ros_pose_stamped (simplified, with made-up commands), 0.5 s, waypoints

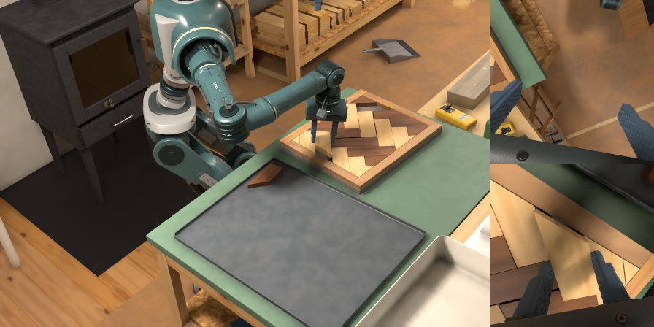R 351 -426 68, -10 0 -100, -98 18 10, 43. L 417 -6 300, 0 0 -100, 0 100 0, 110. Base. Camera 46 -1815 1125, 4 78 -62, 99 -12 -9
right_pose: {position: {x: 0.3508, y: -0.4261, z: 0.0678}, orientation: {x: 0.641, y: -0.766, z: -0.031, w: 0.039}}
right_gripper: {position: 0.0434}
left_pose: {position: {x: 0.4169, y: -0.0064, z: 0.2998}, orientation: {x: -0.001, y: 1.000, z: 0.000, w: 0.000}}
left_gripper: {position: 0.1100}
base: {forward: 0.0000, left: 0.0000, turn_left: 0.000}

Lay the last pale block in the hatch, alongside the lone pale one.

right_pose: {position: {x: 0.3521, y: -0.4274, z: 0.0596}, orientation: {x: 0.638, y: -0.769, z: -0.026, w: 0.039}}
right_gripper: {position: 0.0376}
left_pose: {position: {x: 0.4168, y: -0.0064, z: 0.2998}, orientation: {x: -0.001, y: 1.000, z: 0.000, w: 0.000}}
base: {forward: 0.0000, left: -0.0002, turn_left: 0.000}
